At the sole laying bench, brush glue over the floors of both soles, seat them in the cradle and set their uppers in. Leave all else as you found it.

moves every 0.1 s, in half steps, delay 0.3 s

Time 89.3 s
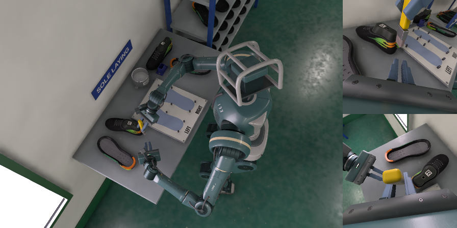C565 R441882413453578459431497573021e504859500 L446906399482550585598499521019e518884312

R536504599501540497500 L449502479482470491540
R531504600501540497500 L448502477481470489540
R528504602501538497500 L451504478482470488540
R524504602501538497500 L452504479482470488532
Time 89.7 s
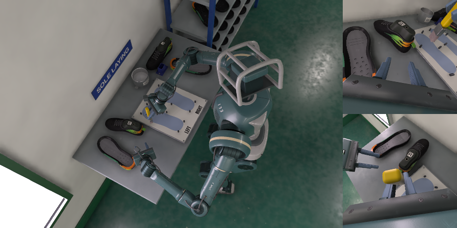C565 R449882432445579473453498588021e512862514 L435907395469561573591498541055e512880312

R518504601501540497500 L452504479483472490500
R515502604501540497500 L451502478483472490500
R509502603501538497500 L454502478484470487500
R506504605499538498500 L454500478484470487500
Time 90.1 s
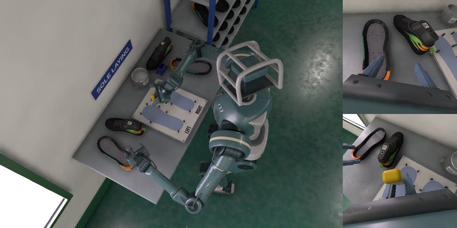C565 R455883454441580488479499598021e521862525 L425907390461573556580497559091e505879316

R501504605499540498500 L458502480487472487500
R500504607499540498500 L462502483488476489500
R494504605502538499500 L472502487489482491500
R490502606502538499500 L482500491493488493500
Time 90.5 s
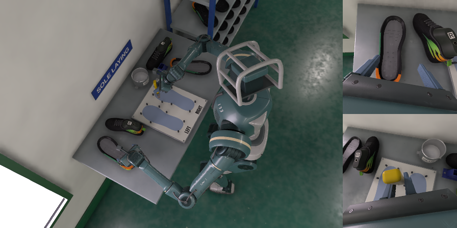C565 R456884478442581507511500599021e530862533 L414908385458583537564499577100e497877323

R487502596499534498500 L492500496498494497500
R488502586499530498500
R490502567500524500500
R494500545500518500500
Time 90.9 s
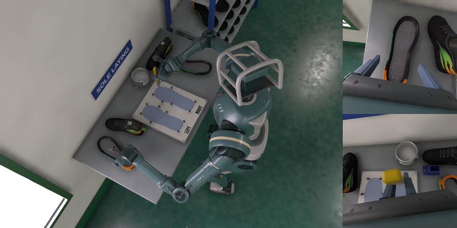C565 R454885500447582522537500593021e536860538 L409908383459587528556500583100e493876327

R497500521
hold
hold
hold
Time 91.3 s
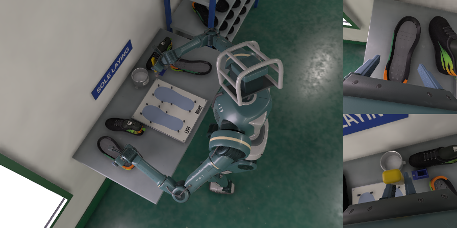C565 R453885510450582528549500587021e538859539 L409908383459587528556500583100e493876327

hold
hold
R499498498
hold
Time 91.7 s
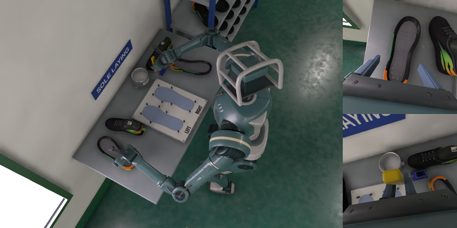C565 R453885510450582528549500587021e538859540 L409908383459587528556500583100e493876327

hold
hold
R503502512501500502500 L491522508
R509506528502498503500 L487546516498502501497
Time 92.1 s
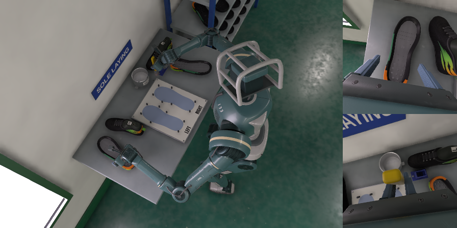C565 R453885510450582528549500587021e538859539 L409908383459587528556500583100e493876327

R514510546504496502500 L486560519
R519514560504496502500 L488562515
R519514564505496504500 L490554510
R519516564505496504500 L493544504
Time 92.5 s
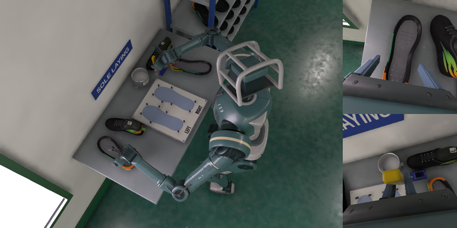C565 R454886514449581528548500588021e542859542 L408914385459587528557500582097e492878330

R515524550 L497524502
R510534537502498503500 L498510501500500500460
R505542518 L498502501500500500460
R503544508 L498500501500500500460
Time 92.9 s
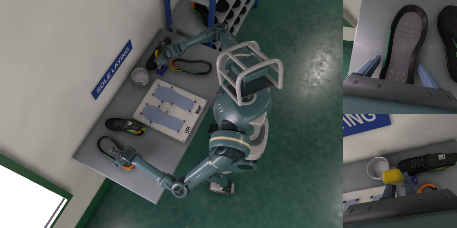C565 R458889527446579530546498589021e553856547 L406924387459587528557500582097e493880333

R500544500 L500500500500500500462
R500544500
R499536498e502504499
R502526499
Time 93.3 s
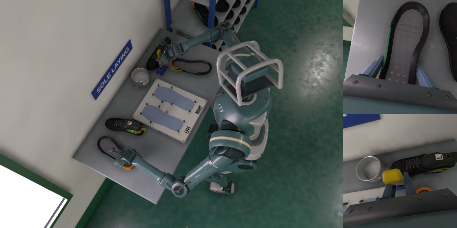C565 R459897530445578530545498589021e557859547 L406925387459587528557500582075e493880333

R500512500
hold
R500502500
hold
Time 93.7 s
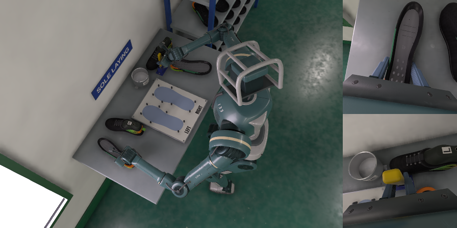C565 R459904530445578530545498589021e557859547 L406925387459587528557501582052e493880333

R500502500500500500524 L500498500
L500482500502500499490
L500462500
L498448501
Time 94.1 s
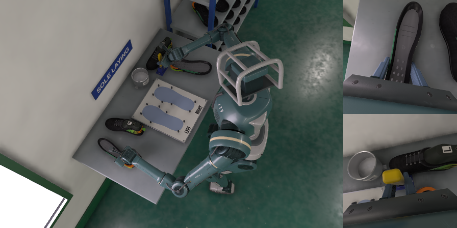C565 R459904530445578530545498589021e557859547 L406925387459587528557501582052e493880333

L500452500
L500470500
hold
L500498500
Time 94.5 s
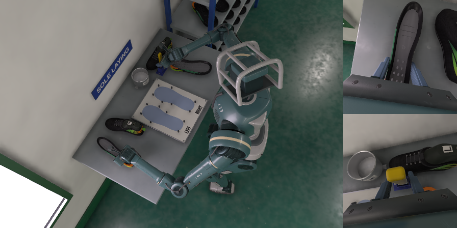C565 R459904530445578530545498589045e557860547 L406917387460587528557500582051e491878332

hold
hold
hold
hold
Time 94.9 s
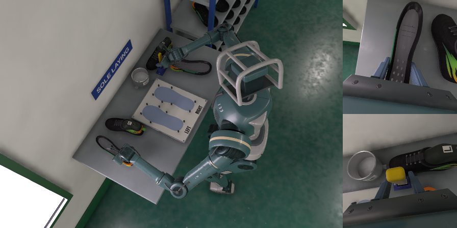C565 R459904530445578530545498589045e557860547 L406915387460587528557500582051e491877332

R499500503
hold
hold
hold
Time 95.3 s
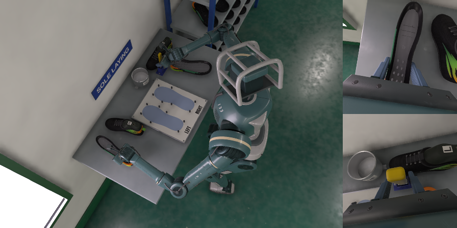C565 R459904530445578530545498589045e557860547 L406915387460587528557500582051e491877332

R510484493 L517488503e508508494
R523468487 L537474504499498503500
R535452481499494498500 L559458508499496503500
R541450479501488497540 L574450510500494500500
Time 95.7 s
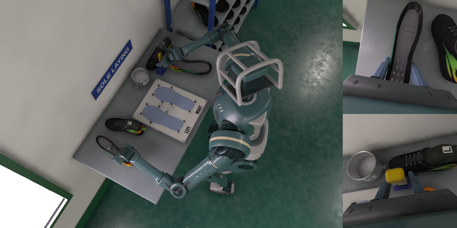C565 R459904530445578530545498589045e557859547 L407915387460587528557500582051e491878332

R535464484499478496540 L583446516
R522486490498468494540 L584448520500496500500
R515498497499464491540 L582450529500494500500
R515502497499462491533 L582454536499494498500
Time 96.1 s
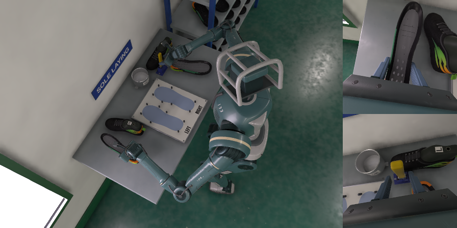C565 R467894526444579525537497593058e563854550 L421905389458587526554501584051e496878325

R512504497499462491500 L582464546499494498500
R512506497499462491500 L580474554500494500500
R512508499499462491500 L576488562500494500500
R512506499500462493500 L569502569500494500500e483518550
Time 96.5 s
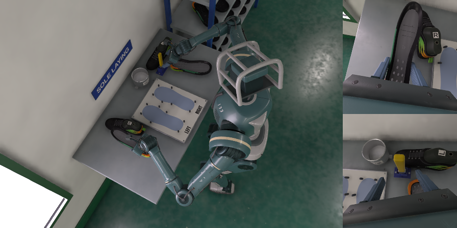C565 R469894525443582511514496599090e569849551 L436896395457587524551502586051e497878324

R514506500500464493500 L562522574500494500500e476502543
R513508498502462492500 L553536575500494500500e469488536
R513508498502462492500 L542544566500494500500e474492537
R513506498502462492500 L535544559e481500537
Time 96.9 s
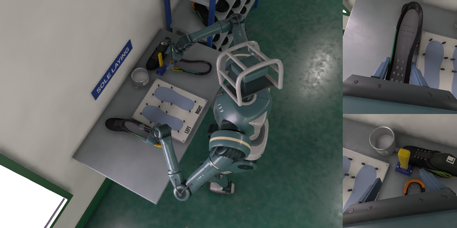C565 R472895525447585496487496599100e572846552 L452895408455587522547502589051e493881333

R516506502503462493500 L529538546501500497500e486498529
R514506500503462493500 L521534531499500491500e490500524
R514508500503462493500 L513526515
R513508501504462492500
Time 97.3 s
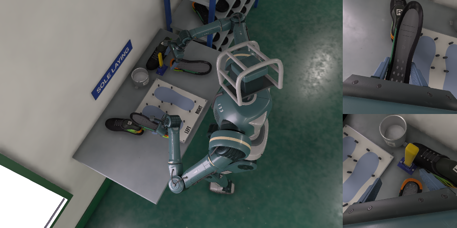C565 R475897525455588484461497592100e573845552 L460902421450584520542503591052e489880340

R514506503504462492500 L503510501
R513506501504462492500
R514506500506462494500
R516506502507462496500
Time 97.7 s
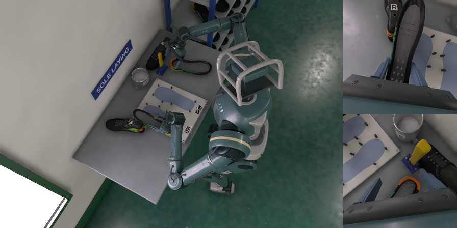C565 R478898525464590475437496577100e571846552 L462905424450584520542503591052e489880341

R515506504507464496500
R514506503506462494500 L499506498
R514506503506462494500
R515506504507462496500
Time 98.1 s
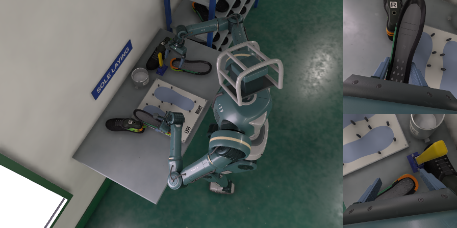C565 R481899525475592471418496557100e569847552 L462905425452585520542502591051e488880342

R515506504508462497500
R513506505506464498500
R513508505506464498500
R513508505508464497500
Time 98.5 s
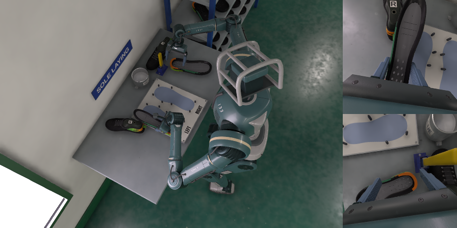C565 R484900526487594470405497532100e566849551 L462905425453586520542502591051e488880342

R512506504509462499500
R512504504507462500500
R513504505507462500500
R513506505507464500500
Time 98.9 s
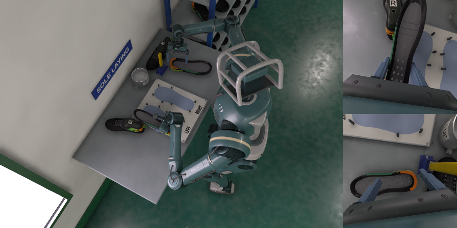C565 R487902527496596473400497506100e564849551 L462906425454587520543502590052e488880342

R513506505507464500500
R513506505507464500500
R512504507508462502500
R512506507507462503500
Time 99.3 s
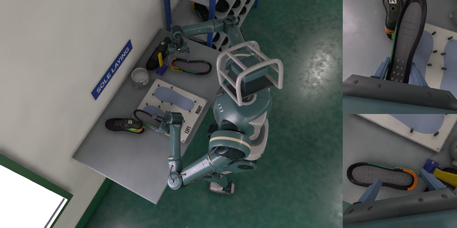C565 R490903528502597478402497479100e563850551 L462906424455587520543502590051e488880342

R512506507507462503500
R513506505507462503500
R511504505505464504500
R511504505505464504500
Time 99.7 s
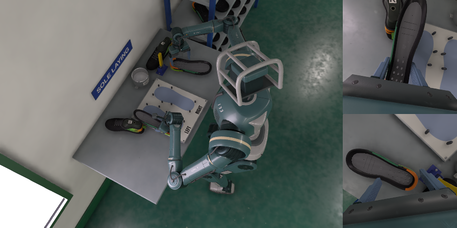C565 R492904529506599484412497453100e564849551 L462906424455587520543502590051e488880342

R511506505505462504500
R512506507506462506500
R512506507506464506500
R511506505506464506500
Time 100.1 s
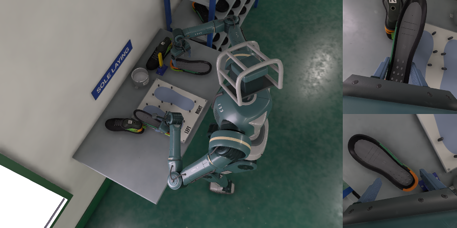C565 R495905531506599491431498428100e565849551 L462906424455587520543502590051e488880342

R509506503503462505500
R509504506503462505500
R509504506503466505500
R507504503503470505500
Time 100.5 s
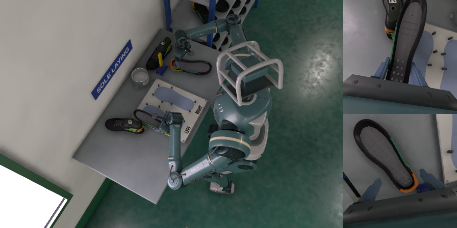C565 R497907531504600496450498414100e568848552 L462906424455587520543502590051e488880342

R505504504502476503500
R504502502502484503500
hold
hold
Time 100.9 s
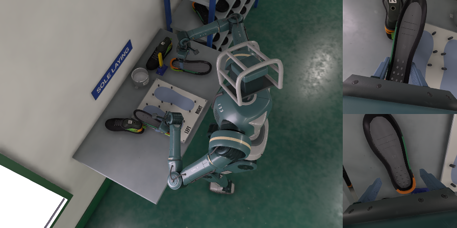C565 R498907533501600499472499404100e571846552 L462906424455587520543502590051e488880342

hold
R503524501 L508504512499500498500e489492512
R506548498500500500497e497504499 L516508528497500495500e477482527
R506562498 L526512545496500491500e468476546
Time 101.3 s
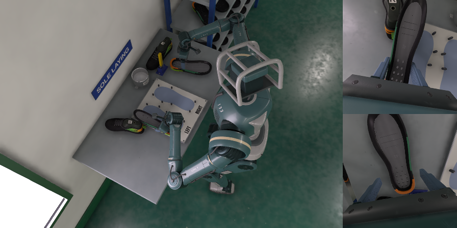C565 R499908533500600500477500403100e572846552 L462906424455587520543502590051e488880342

R502558499 L530516555495500486500e467472558
R502552499 L534524557495500486500e474478561
R500542500 L530528552495500489500
R500526500 L521532534497500492500
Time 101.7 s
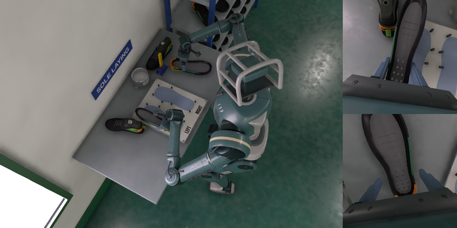C565 R500917533500600500476500403097e571848552 L466908431459589518543502590051e483876350

R500510500500500500460 L511536517
R500500500500500500460 L503538505499500498500
R500500500500500500460 L501538502
L500532500500500500500
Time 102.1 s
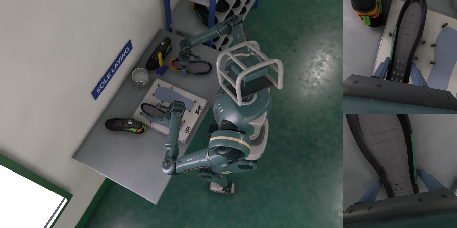C565 R500925532500600500476500403097e570850551 L471914440466593514543502590051e482876358

L500522500
R500500500500500500460 L499510498
R500500500500500500460
L501506497
